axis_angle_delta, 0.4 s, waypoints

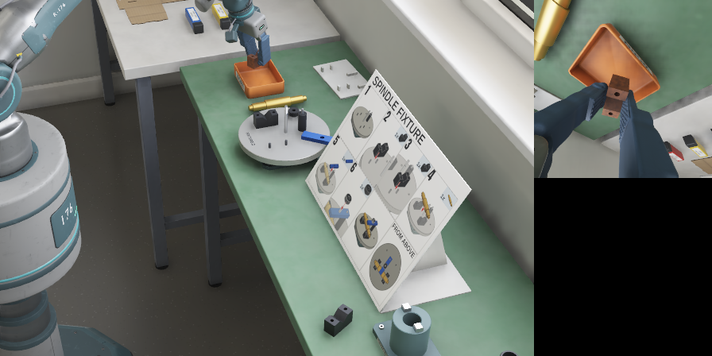R 489 599 73, 17 24 -96, -81 59 0, 24. Base. Camera 756 -1378 1235, -9 78 -62, 99 12 0

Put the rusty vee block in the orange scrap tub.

position: 0.1 -0.1 -0.5; rotation: 0.72 -0.68 0.12 0.7; gripper: 0.0
base: 0.0 0.0 0.0
